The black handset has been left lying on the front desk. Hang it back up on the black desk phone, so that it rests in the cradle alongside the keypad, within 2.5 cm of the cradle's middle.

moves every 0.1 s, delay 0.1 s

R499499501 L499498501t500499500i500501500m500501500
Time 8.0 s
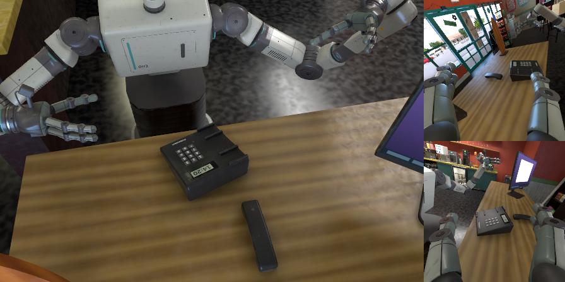C552 R432639378596515522525478406126t500425646i512574647m488574647e332686431 L581624424431514429439543567126t500575645i512426647m488426647e595699499

L497499498501499500500t500494500i500506500m500506500
L493501492502498500500t500488500i500512500m500512500
L489503485503497500500t500488500i500512500m500512500
L485504479505495500500t500490500i500511500m500511500
L482506473507492501500t500493500i500511500m500511500
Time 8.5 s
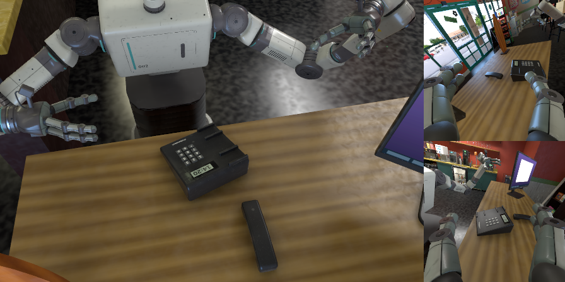C552 R432639378596515522525478406126t500425646i512574647m488574647e332686431 L578625420434516427437541566107t500563646i512438647m488438647e595699499

L478507468509490501500t500495500i500511500m500511500
L475509464510489501500t500495500i500511500m500511500
L474510462512487501500t500494500i500504500m500504500
L474510462513486501500t500493500i500504500m500504500
L475510463513486501500t500494500i500500499m500500499e512463499
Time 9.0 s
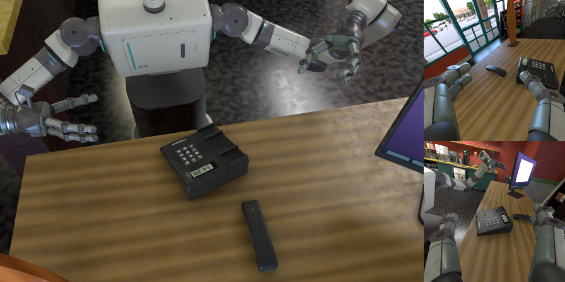C552 R432639378596515522525478406126t500425646i512574647m488574647e332686431 L566631399450532420423526558084t500553646i512452647m488452647e599688501

L476509465512486501500t500497500i500506500m500506500e509464491
L478510466512486501500t500501500i500502500m500502500e504470478
L479511467513486501500t500499499
L479511467513486502500t500491500i500506500m500506500
L479511467513486501500t500497500i500499500m500499500
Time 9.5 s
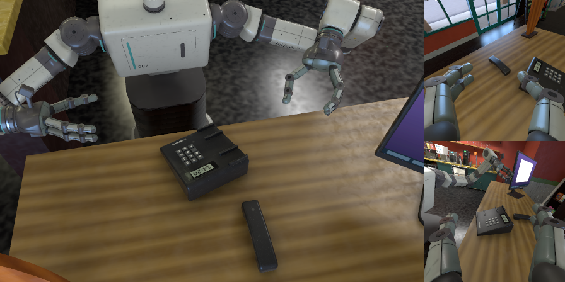C552 R432639378596515522525478406126t500425646i512574647m488574647e332686431 L556637383467548419412514545078t500550646i512455647m488455647e602676494

L479511469512486501500t500499500
L478511469513486501500
L479512468513486501500
L479513468513486501500
L479516468513486501500
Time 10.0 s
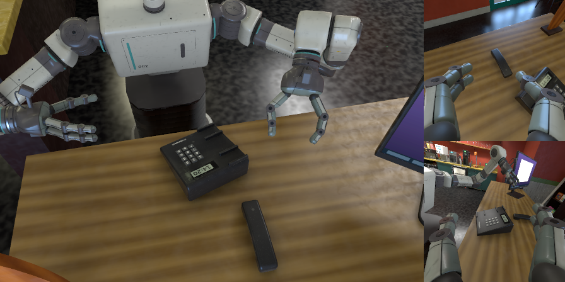C552 R431639378596515522525478406126t500425646i512574647m488574647e332686431 L545645364486567427402503522076t500547646i512454647m488454647e591669465

L480517467513486500500
L480519467513487500500
L480522467512487501500
L480526467512486501500
L483530468512487501500
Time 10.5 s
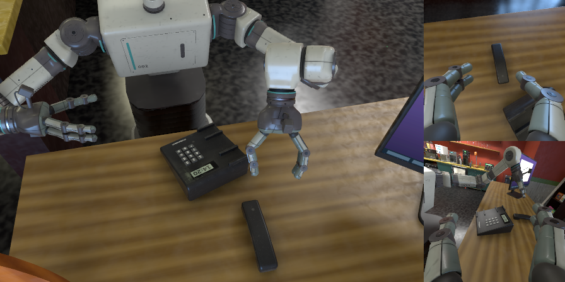C552 R431639378596515522525478406126t500425646i512574647m488574647e332686431 L536656349499581442400500501076t500547646i512454647m488454647e579663449

L484533470511488501500
L488534475509490501500
L492531483507492500500
L497526490504495500500
L499522495502497500500
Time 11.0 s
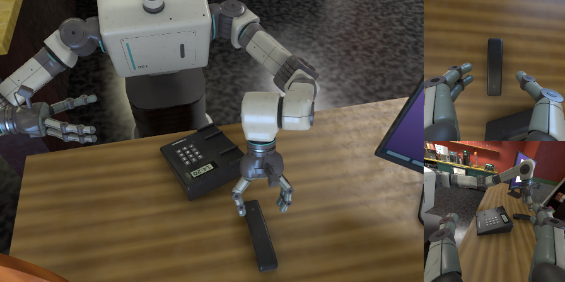C552 R431639378596515522525478406126t500425646i512574647m488574647e332686431 L529673336508590458402500482076t500547646i512454647m488454647e563661437

L500513498
L500505500
hold
hold
hold
hold
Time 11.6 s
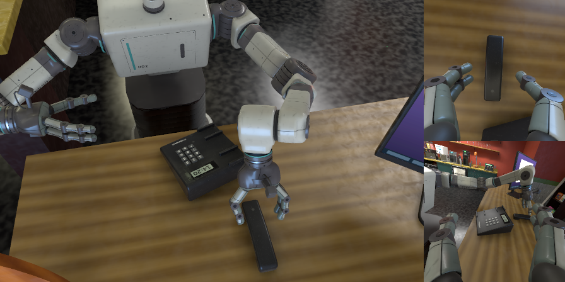C552 R431639378597515522525478406126t500425646i512574647m488574647e332686431 L529678334509591459402500481076t500547646i512454647m488454647e562663436

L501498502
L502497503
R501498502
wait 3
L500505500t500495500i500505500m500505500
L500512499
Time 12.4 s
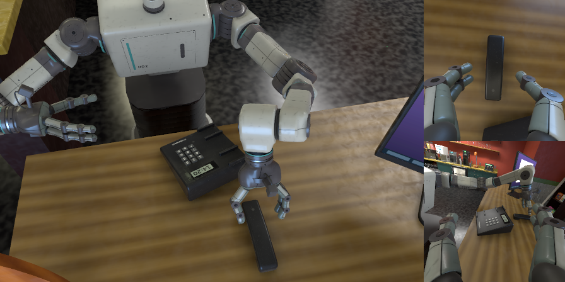C552 R431639378596515522525478406126t500425646i512574647m488574647e332686431 L529678335509591459402500481076t500547646i512454647m488454647e562663437

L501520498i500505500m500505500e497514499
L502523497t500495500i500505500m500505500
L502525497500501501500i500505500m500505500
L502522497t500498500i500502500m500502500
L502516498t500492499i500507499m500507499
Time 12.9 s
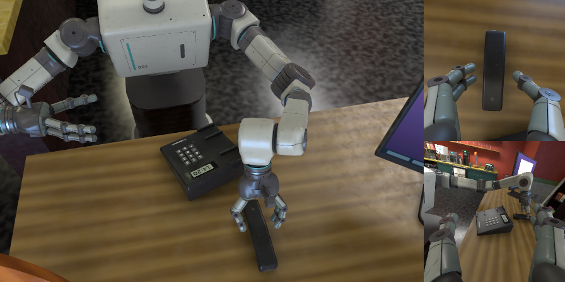C552 R431639378596515522525478406126t500425646i512574647m488574647e332686431 L530688333508591459402500481062t500540646i512461647m488461647e562669437

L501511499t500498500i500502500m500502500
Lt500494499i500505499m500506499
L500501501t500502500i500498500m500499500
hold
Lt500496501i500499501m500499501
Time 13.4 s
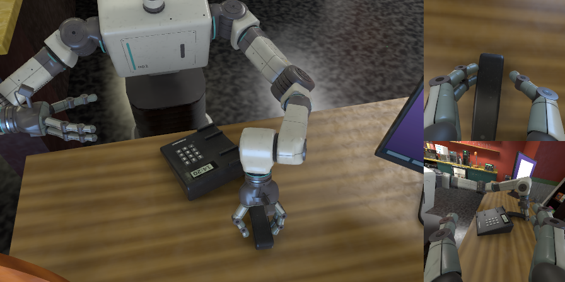C552 R431639378596515522525478406126t500425646i512574647m488574647e332686431 L530693332508591459402500481055t500536645i512464646m488464646e562671437

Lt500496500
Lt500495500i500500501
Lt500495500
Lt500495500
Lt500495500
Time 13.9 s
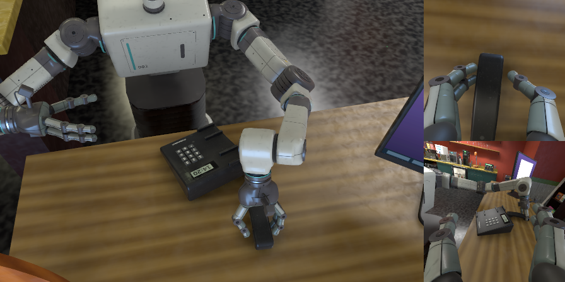C552 R431639378597515522525478406126t500425646i512574647m488574647e332686431 L530693332508591459402500481052t500531645i512462647m488463647e562671437

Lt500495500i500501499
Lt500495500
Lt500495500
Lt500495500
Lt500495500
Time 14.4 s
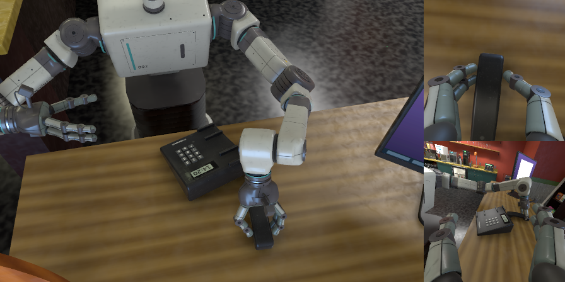C552 R431639378596515522525478406126t500425646i512574647m488574647e332686431 L530693332508591459402500481043t500523646i512462646m488463647e562671437

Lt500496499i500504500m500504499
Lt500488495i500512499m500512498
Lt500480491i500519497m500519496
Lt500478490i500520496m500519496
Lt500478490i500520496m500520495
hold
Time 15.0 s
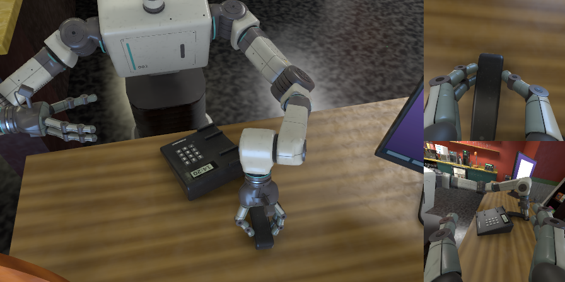C552 R431639378596515522525478406126t500425646i512574647m488574647e332686431 L530693332508591459402500481039t500520645i512464646m488465647e562671437

Li500520496
hold
L500495502
L499488502
L499477503
L498468505499499500500
L497462510499498500500
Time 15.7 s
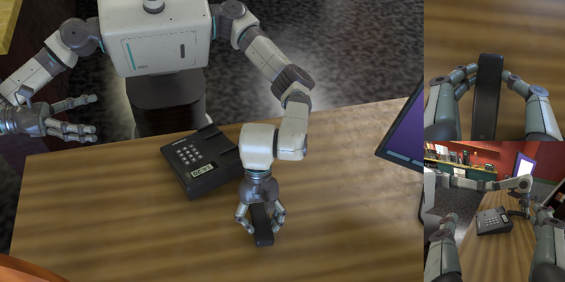C552 R431639378596515522525478406126t500425646i512574647m488574647e332686431 L530688332508591459402500481038t500520645i512464646m488465647e562669437

L495455515498497499500
L493452522497496499500
L490452529496496498500e503487502
L488456536495495498500e505490503
L486462541495494498500e511482508
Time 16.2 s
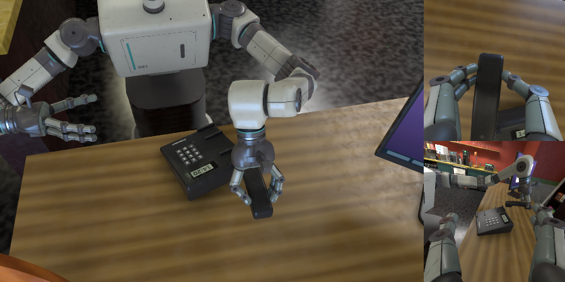C552 R431639378597515522525478406126t500425646i512574647m488574647e332686431 L525663344513587453403501474038t500520645i512464646m488465647e565660438

L484468546495493498500e517473513
L482474551495493498500e518467516
L481483554495493498500e518469518
L480489554495494498500e515468519
L480497555496494499500e512468519
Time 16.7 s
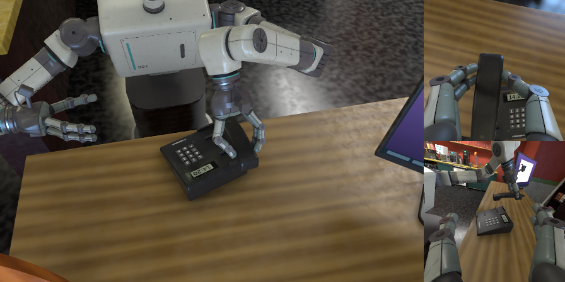C552 R431639378596515522525478406126t500425646i512574647m488574647e332686431 L517653366522582446407501464038t500520645i512464646m488465647e573648445

L480503554496494499500e510469519
L481511553496494499500e506469518
L482517549497495499500e502470517
L485523542498495499500e500473514
L489524533498496499500e497476511
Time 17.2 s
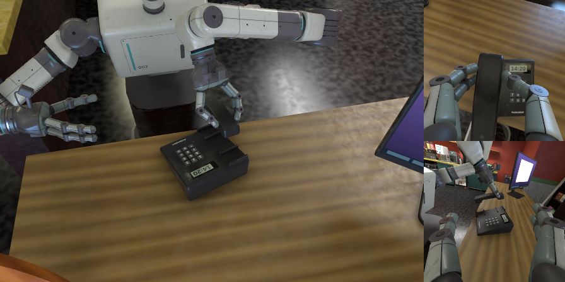C552 R431639378597515522525478406126t500425646i512574647m488574647e332686431 L506659394530576442411500454038t500520645i512464646m488465647e577628456

L492525524e497487505
L495520515500499500500e498496500
L498514509
hold
hold
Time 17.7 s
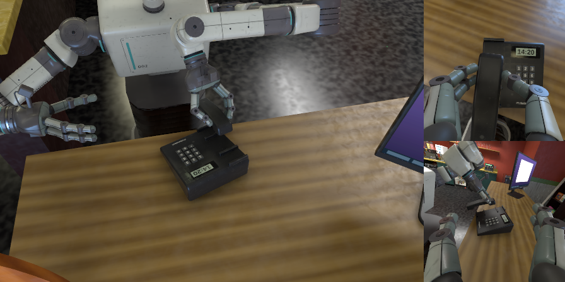C552 R431639378596515522525478406126t500425646i512574647m488574647e332686431 L504669401532575442412500452038t500520645i512464646m488465647e576625458

hold
hold
L502496498
L503494493501499501500
L505493488
L507493485501498501500
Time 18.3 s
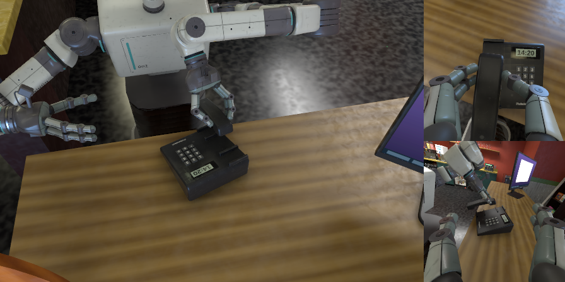C552 R431639378597515522525478406126t500425646i512574647m488574647e332686431 L505667399532576443413500451038t500520645i512464646m488465647e576625457

L509494482501497501500
L510496480501496502500
L509506482
L508515486500498501500
L506519491
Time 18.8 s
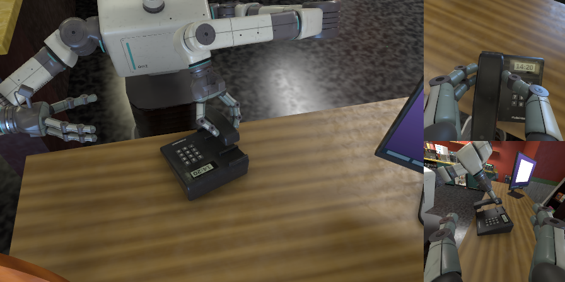C552 R431639378597515522525478406126t500425646i512574647m488574647e332686431 L508667390533577445415499448038t500520645i512464646m488465647e576627456

L504518495
L503515497500500500500
L503512498
L502508499
L501505500e499501499
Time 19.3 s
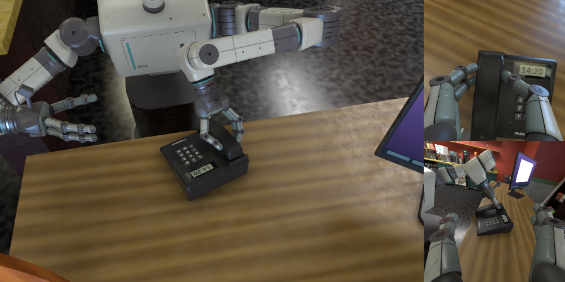C552 R431639378596515522525478406126t500425646i512574647m488574647e332686431 L510677386533577446415499447038t500520645i512464646m488465647e577632455

hold
hold
hold
L501499501t500489496i500511498m500510498
Lt500501500i500501500m500501500
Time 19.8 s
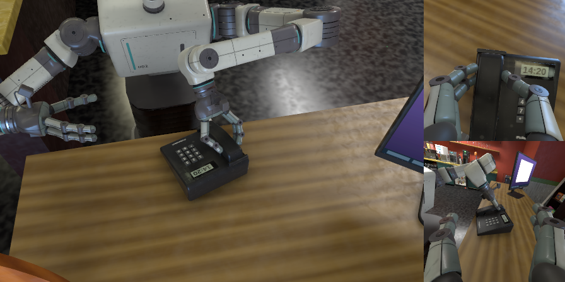C552 R431639378597515522525478406126t500425646i512574647m488574647e332686431 L510678386533577446415499447039t500520645i512464646m488465647e577631455

Li500499500m500499500
Lt500501500i500498500m500498500
Lt500501500i500498500m500498500
Lt500502500i500497500m500497500
Lt500514500i500492500m500492500
Lt500518500i500491500m500492500
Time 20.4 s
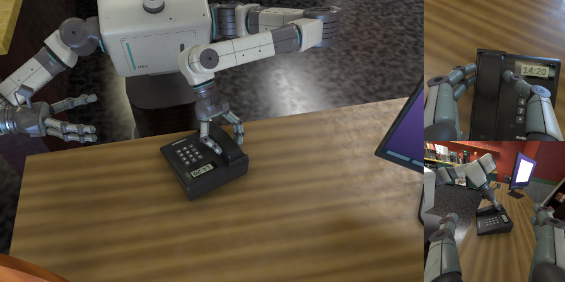C552 R431639378597515522525478406126t500425646i512574647m488574647e332686431 L510678386533577446415499447046t500524645i512461646m488462647e577631455

Lt500515500i500494500m500495500
Li500499500m500499500
L500496503t500506500i500497500m500497500
L499491505t500510500i500492500m500492500
L497484508t500515500i500486500m500486500
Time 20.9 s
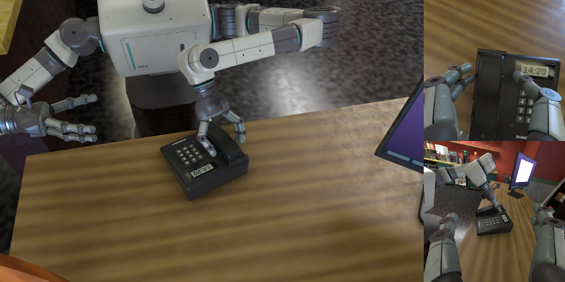C552 R431639378596515522525478406126t500425646i512574647m488574647e332686431 L510677387533577446415499447075t500544645i512452647m488454647e577631455

L496479511t500516500i500484500m500484500
L494473516t500512500i500490500m500490500
L494467520i500497500m500496500
L494464524i500502500e496483507
L494461527e495473514
